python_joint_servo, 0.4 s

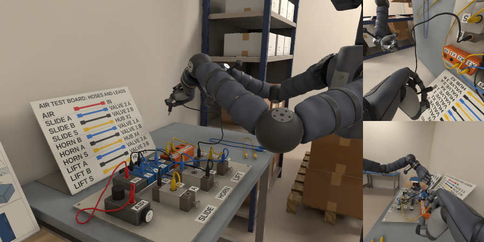R joints 44 52 -27 96 118 -71 -18, 507 -184 1056, -23 61 -76, 60 71 38, 14, tips 17 26 106, 17 68 107, 7 43 74, -10 40 66, -21 39 59. L joints 71 30 -56 91 74 -59 -83, 667 47 1066, 84 -13 -53, 30 92 25, 1, tips 18 -34 106, 19 -55 109, 6 -45 63, -10 -42 56, -22 -42 51. Torso joints 676. Base. Camera 448 938 1251, 18 -95 -25, -98 -19 0
right.servo_j([0.775, 0.903, -0.473, 1.675, 2.054, -1.244, -0.318])
right.gripper.move(0.014)
right.move_thumb(0.017, 0.026, 0.106)
right.move_index(0.017, 0.068, 0.107)
right.move_middle(0.007, 0.043, 0.074)
right.move_ring(-0.010, 0.040, 0.066)
right.move_little(-0.021, 0.039, 0.059)
left.servo_j([1.236, 0.527, -0.973, 1.587, 1.289, -1.023, -1.449])
left.gripper.move(0.001)
left.move_thumb(0.018, -0.034, 0.106)
left.move_index(0.019, -0.055, 0.109)
left.move_middle(0.006, -0.045, 0.063)
left.move_ring(-0.010, -0.042, 0.056)
left.move_little(-0.022, -0.042, 0.051)
torso.move(0.676)
base.move(0.000, 0.000, 0.000)

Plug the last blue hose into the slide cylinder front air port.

right.servo_j([0.649, 1.081, -0.493, 1.978, 1.914, -1.178, -0.345])
right.move_middle(0.007, 0.043, 0.073)
left.servo_j([1.162, 0.570, -0.953, 1.586, 1.076, -0.929, -1.164])
left.gripper.move(0.000)
left.move_thumb(0.019, -0.043, 0.101)
left.move_index(0.021, -0.042, 0.100)
left.move_ring(-0.011, -0.043, 0.056)
